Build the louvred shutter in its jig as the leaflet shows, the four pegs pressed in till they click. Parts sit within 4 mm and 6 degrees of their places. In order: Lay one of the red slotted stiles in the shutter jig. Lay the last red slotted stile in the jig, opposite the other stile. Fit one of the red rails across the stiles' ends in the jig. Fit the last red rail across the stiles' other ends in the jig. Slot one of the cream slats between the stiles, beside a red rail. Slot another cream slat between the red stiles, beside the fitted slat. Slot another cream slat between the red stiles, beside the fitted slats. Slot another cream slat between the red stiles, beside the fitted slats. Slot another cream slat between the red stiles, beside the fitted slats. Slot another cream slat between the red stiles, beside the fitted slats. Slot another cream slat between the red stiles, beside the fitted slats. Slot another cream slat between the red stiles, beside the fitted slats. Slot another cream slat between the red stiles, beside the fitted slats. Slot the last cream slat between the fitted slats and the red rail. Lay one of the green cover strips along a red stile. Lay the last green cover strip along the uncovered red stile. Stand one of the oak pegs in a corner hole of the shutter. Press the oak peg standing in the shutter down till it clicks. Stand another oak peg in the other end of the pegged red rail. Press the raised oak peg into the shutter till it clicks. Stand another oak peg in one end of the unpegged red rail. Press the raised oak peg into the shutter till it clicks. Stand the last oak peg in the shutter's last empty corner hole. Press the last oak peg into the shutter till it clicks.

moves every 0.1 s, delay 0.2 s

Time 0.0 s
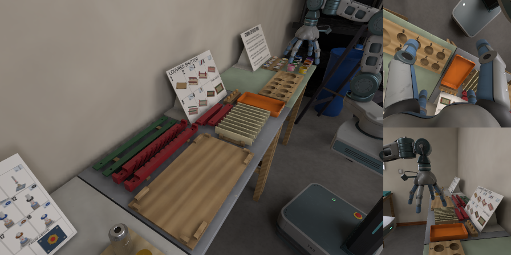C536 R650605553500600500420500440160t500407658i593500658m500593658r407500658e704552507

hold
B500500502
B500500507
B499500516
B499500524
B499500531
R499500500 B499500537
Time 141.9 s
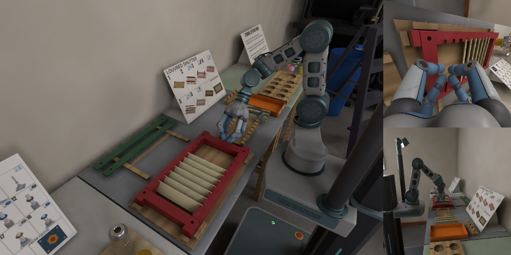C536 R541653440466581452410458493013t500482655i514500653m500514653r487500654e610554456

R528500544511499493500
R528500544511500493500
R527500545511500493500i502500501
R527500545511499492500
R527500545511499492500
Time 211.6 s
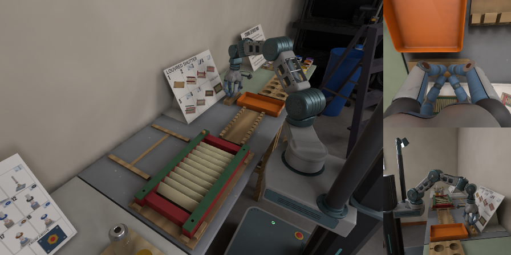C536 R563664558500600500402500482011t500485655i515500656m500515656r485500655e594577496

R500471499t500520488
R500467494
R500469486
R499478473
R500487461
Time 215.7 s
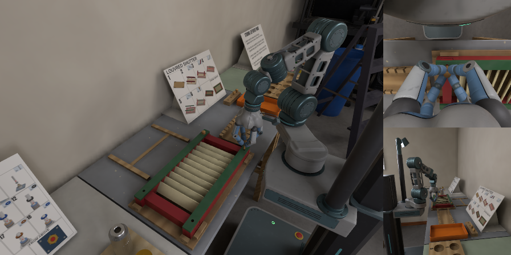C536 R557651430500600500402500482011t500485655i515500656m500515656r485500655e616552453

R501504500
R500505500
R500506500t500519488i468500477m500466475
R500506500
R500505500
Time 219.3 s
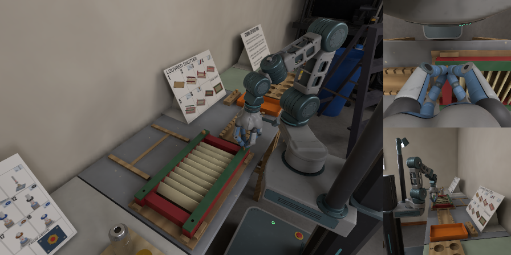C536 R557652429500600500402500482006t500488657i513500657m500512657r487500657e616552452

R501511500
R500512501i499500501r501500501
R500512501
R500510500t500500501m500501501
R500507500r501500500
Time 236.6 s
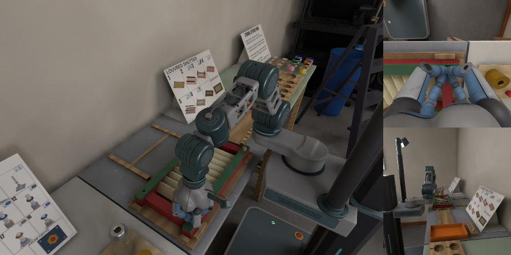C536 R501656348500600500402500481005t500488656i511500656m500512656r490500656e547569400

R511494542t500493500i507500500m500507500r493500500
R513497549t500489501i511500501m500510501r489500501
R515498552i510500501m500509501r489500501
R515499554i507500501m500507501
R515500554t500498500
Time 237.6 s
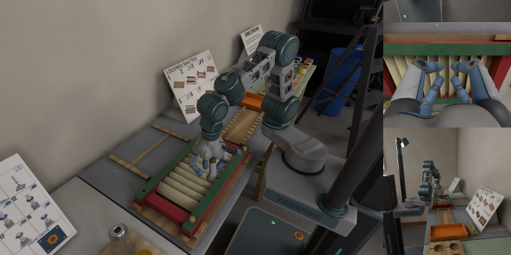C536 R516653394499600500402499481031t500475657i525500657m500525657r475500657e570556431

R515500554
R514500553
R514500553
R515500554
R515500554
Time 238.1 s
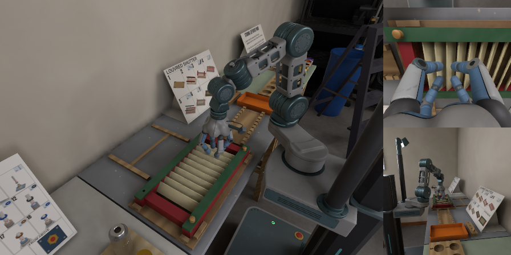C536 R525653422500600499402499481032t500475657i525500657m500525657r474500658e585553444

R515499553
R515500553
R514500554
R514500554
R515500553
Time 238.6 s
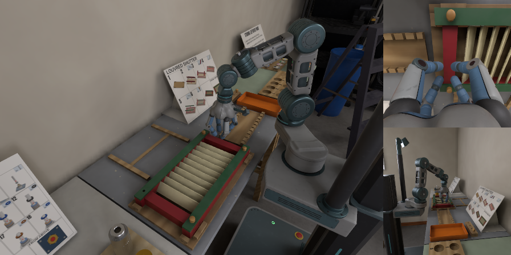C536 R534653450500600499402500481032t500475657i525500657m500525657r474500658e598552450

R515500553
R515500553e506505512
R514500553
R515499553501500500500
R514499554
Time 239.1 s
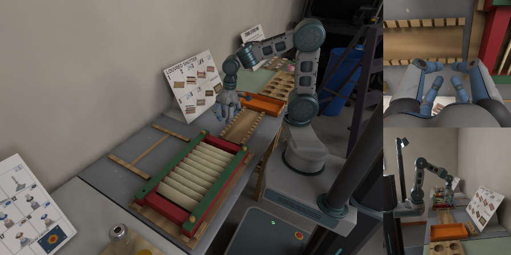C536 R543653479500600499402500481032t500475657i525500657m500525657r474500658e602553455

R515500554
R515500553
R514500553
R514500553
R515500554
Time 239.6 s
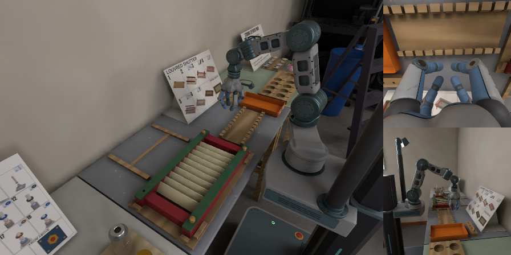C536 R553652507500600499402500481032t500475657i525500657m500525657r474500658e602556465

R515500553
R514500553
R514500553e497519530
R514500553e497522532
R515500554
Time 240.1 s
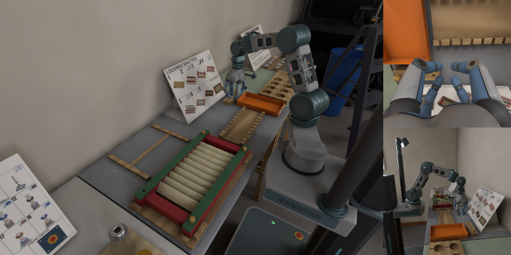C536 R562652536500600499402500481032t500475657i525500657m500525657r474500658e600563480

R513500553
R512501550
R511504543
R509508535
R505513523
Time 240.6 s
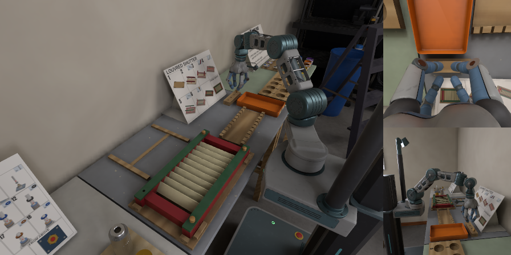C536 R571652564500600499402500481032t500475657i525500657m500525657r474500658e598576498

R502515512
R500512505
R499507502
hold
hold
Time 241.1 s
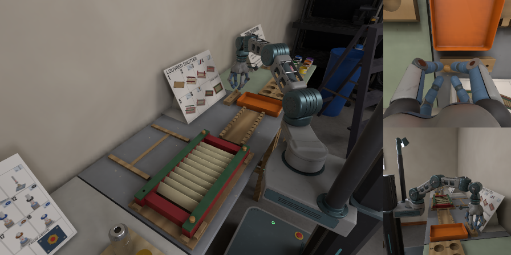C536 R575659574500600499402500481032t500475657i525500657m500525657r474500658e596587506

hold
hold
R500502500
R500505500
R500509499
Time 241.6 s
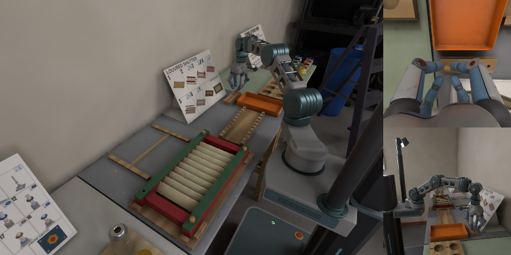C536 R574659575500600500402500481032t500475657i525500657m500525657r474500658e596587506

R500511499
R500509500
R500505500
hold
hold
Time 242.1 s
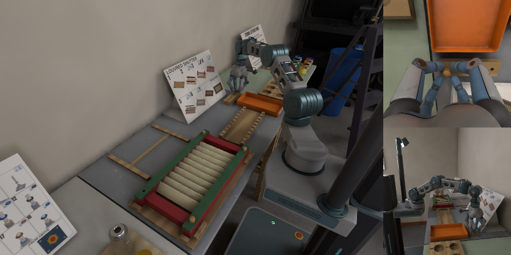C536 R574664574500600500402500481032t500475657i525500657m500525657r474500658e596588506

hold
Rt500512500i488500500m500488500r513500500
hold
Rt500503499i495500499m500495499r506500498
Rt500510495i484500492m500484492r516500491
Rt500517490i475500484m500474484r526500483
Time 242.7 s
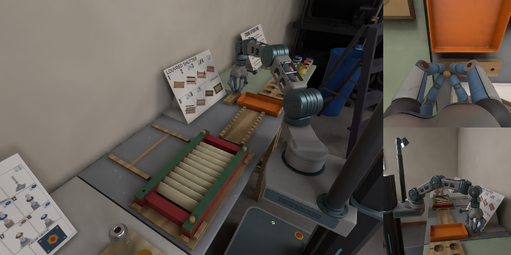C536 R574664574500600500402500481016t500483658i518500658m500518658r482500658e596588506

Rt500522486i467500477m500467477r534500477
R500498500t500522486i466500476m500466476r534500476
R500495500m500466475
R500487500i466500476
R500477500m500465475
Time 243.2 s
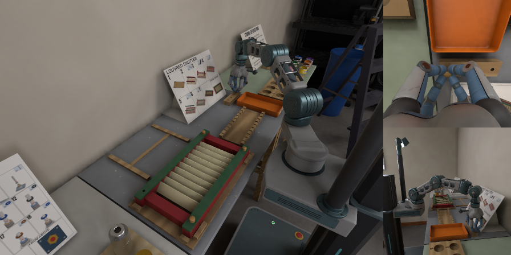C536 R574664574500600500402500481011t500486656i515500656m500516657r485500657e596588506

R498469497
R496467492
R491472484
R486482473e502478480
R481491463e503475474
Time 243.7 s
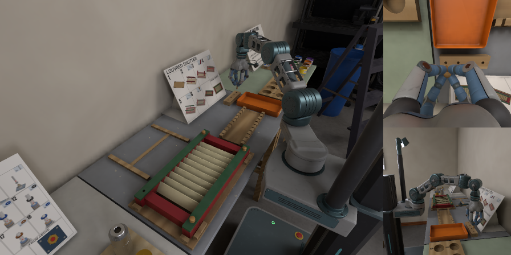C536 R574651573500600500402500481011t500486656i515500656m500516657r485500657e595583504

R478497456e502474471
R475499453e501476470
R474499452e500480471
R475499452
R475500452
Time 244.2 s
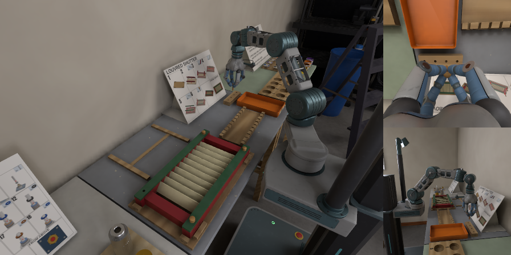C536 R562646554500600501402500481011t500486656i515500656m500516657r485500657e595570490

R475500452
R475499452
R475499452
R474499453
R475499452
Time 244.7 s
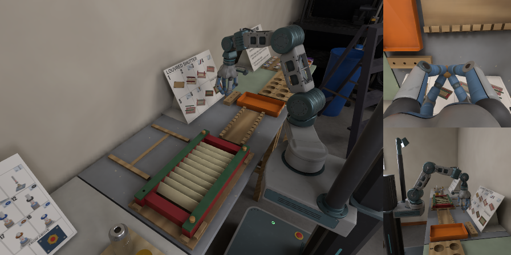C536 R548646529500600501402500482011t500486656i515500656m500516657r485500657e594561476

R475499453
R475500453
R475500452
R475499452e492499487
R475499452
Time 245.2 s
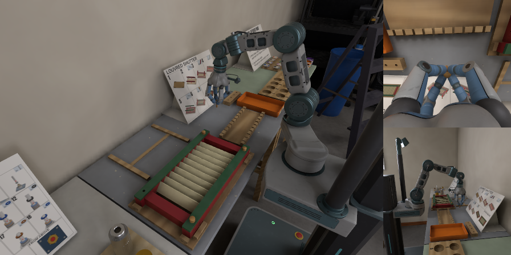C536 R533646504500600501402500482011t500486656i515500656m500516657r485500657e590557465

R476500453t500520488i466500475m500465474
R474500452
R474500452
R475499453
R475499453
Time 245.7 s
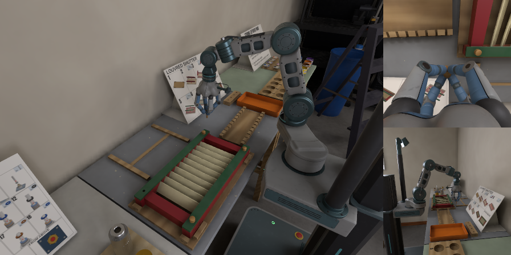C536 R519646479500600501402500482011t500485656i515500656m500516657r485500657e584556458

R475500452
R475500452
R475499452
R476499452
R475500453e475507482
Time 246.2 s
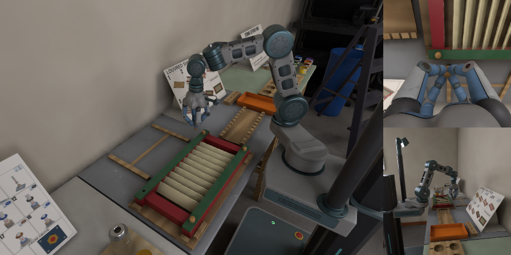C536 R504645454500600501402500482011t500485656i515500656m500516657r485500657e572557450

R475500453e474510481
R475500453
R475499452
R475499452
R475500452
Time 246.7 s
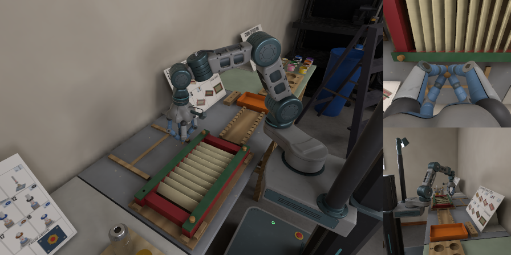C536 R490645429501600501402501482011t500485656i515500656m500516657r485500657e558561440

R475500453
R475500453
R475500452
R475499452
R476500453e474519468
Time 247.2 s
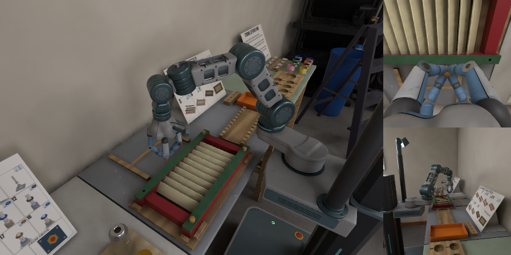C536 R475645404501600500402501482011t500485656i515500656m500516657r485500657e542567426

R478501458
R482502464
R486506473
R491511483
R496511493m500464473
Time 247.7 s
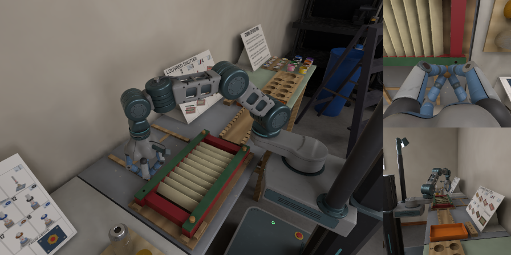C536 R462645381501600500402501482011t500485656i515500656m500516657r485500657e528576410

R499507498
R500504500
hold
hold
hold
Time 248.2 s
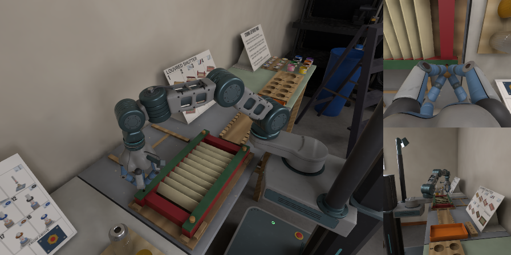C536 R460650376500600500402500481011t500485656i515500656m500516657r485500657e525579406

R500500500
R500503500
R500505500
R500505500
R500505500
R500505500
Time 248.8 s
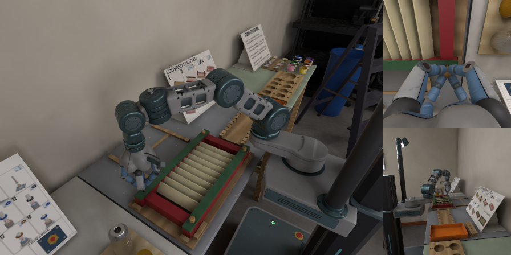C536 R459651376500600500402500481011t500485656i515500656m500516657r485500657e525579406

R500505501
R500505501
R500505500
R500505500t500519489i465500474m500464472
R500506500
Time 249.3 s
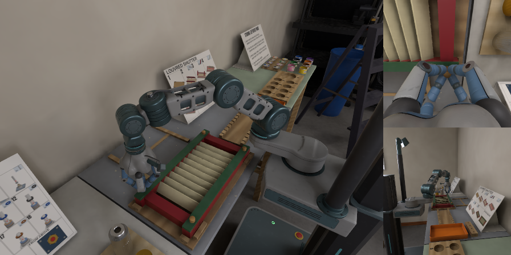C536 R459654376500600500402500481011t500485656i515500656m500516657r485500657e524580406

R500505500
R500504500
hold
hold
Rt500518490i467500476m500466475r532500478
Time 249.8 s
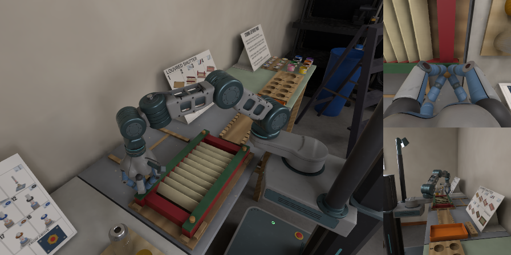C536 R459656376500600500402500481011t500485656i515500656m500515656r485500657e524580406

Rt500509495i483500490m500482489r516500491
Rt500499500i501500500m500501500r499500500
Rt500498500i502500500m500502500r498500500
Rt500496500i504500500m500504500r496500500
Rt500492500i508500500m500507500r492500500
Rt500491501i509500500m500508500r491500500
Rt500494501i506500500r494500500
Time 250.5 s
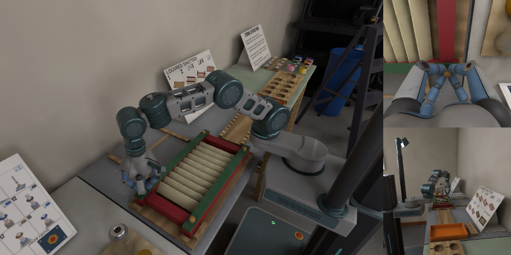C536 R459656376500600500402500481017t500482656i518500657m500518657r482500657e524580406

Ri503500501
hold
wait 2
R500499500
R500496500m500500501
R501492501i498500500
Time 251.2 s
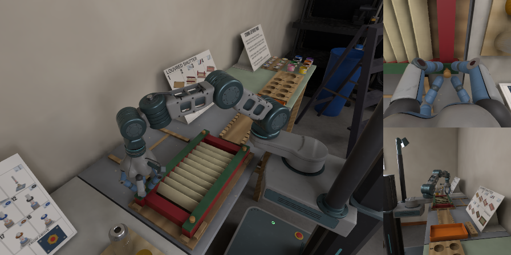C536 R459656376500600500402500481033t500474657i526500658m500526657r474500657e524580406

R501490501t500511501i487500500m500489501r511500501
R501490501m500488500
R500493500t500511500i492500500m500488500r512500500
Ri495500499m500493499r506500499
Rt500505498i494500497m500494497r506500497
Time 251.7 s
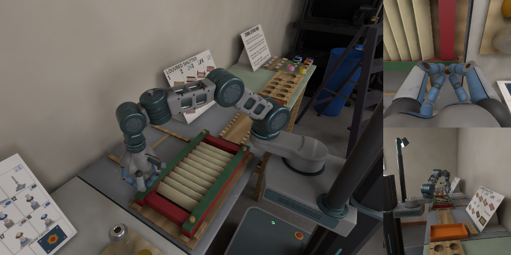C536 R460652376500600500402500481015t500484658i516500658m500517658r483500658e525579406

Rt500501500i498500500m500499500r501500500
hold
R500501500r500500501
R500504500
R500507500
R501508500
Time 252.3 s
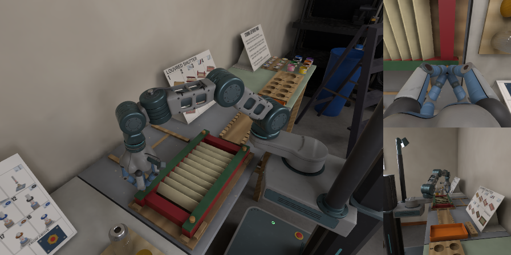C536 R460652376500600500402500481007t500487658i513500658m500513658r487500658e525579406

R501510501
R500512501m500499500
R500514501i499500500
R500515500
R500515500t500501499r501500499
